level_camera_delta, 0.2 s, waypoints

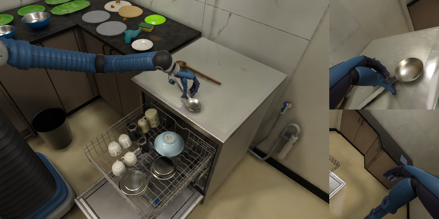R -443 514 236, 0 100 0, 72 0 -70, 116, tips 15 -27 139, 23 111 142, 6 111 142, -11 112 137. L 120 767 829, 13 99 -9, -94 10 -33, 36, tips 15 -16 144, 23 -67 142, 6 -67 142, -10 -68 137. Camera 1439, 0 73 68, 100 -1 0

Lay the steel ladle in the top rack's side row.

R500500500 L499505500500500500499t500500500i500501500m500501500
